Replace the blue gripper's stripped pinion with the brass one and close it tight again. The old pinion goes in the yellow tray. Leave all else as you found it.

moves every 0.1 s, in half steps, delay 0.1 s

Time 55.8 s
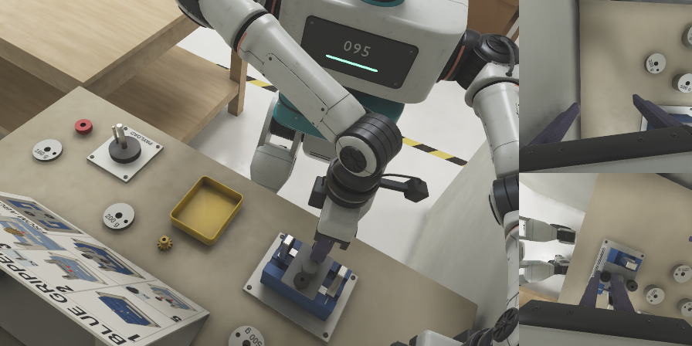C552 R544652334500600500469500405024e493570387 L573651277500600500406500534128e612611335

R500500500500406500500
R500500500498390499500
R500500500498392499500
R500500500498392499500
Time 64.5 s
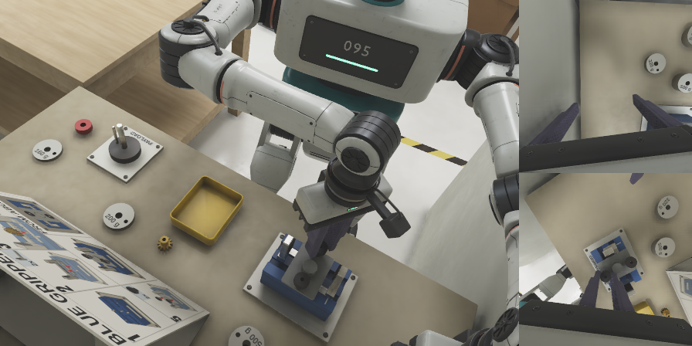C552 R544651334501600500407501462024e486593381 L573651277500600500406500534128e612610335

hold
R498490499
R499480502500504500500
R496476516500518500500
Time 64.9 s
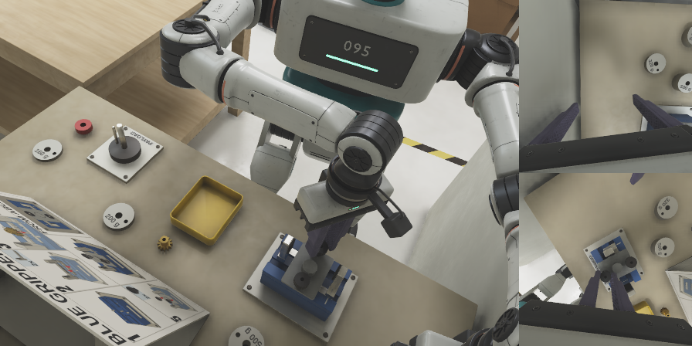C552 R543649334500600500407500463024e486592381 L573651277500600500406500534128e612610335

R492480534500536500500e477478514
R487486542500562500500
R483494545502582501500
R477500545503592499500
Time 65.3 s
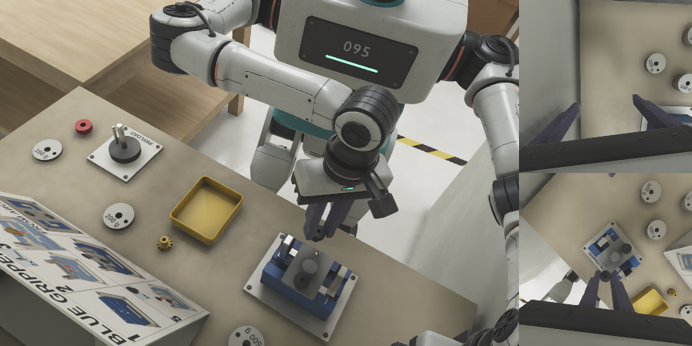C552 R541646341500600499400500498024e479588384 L573651277500600500406500534128e612611335

R472502540503594499500
R466504536503594499500
R462506528502594501500
R457510519500594500500e462486530
